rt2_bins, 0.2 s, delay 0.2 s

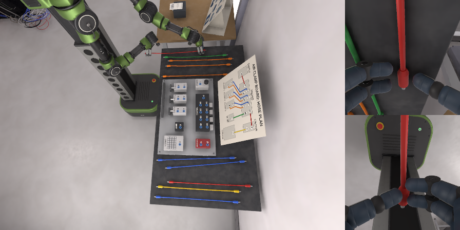R 232 41 845, -33 -11 -94, 18 -98 5, 4, tips 0 -9 127, 12 12 131, -12 12 132. L 690 61 826, 34 -8 -94, 8 100 -5, 24, tips 0 21 130, 12 -20 131, -12 -20 131. Base. Camera 610 -916 2014, -12 33 -94, 99 4 -11

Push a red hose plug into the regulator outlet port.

0 128 128 128 128 128 128 255 128 128 128 128 128 128 128 128 128 128 128 128 128 128 128 207 128 128 128 128 128 128 128 128 128 128 128 128
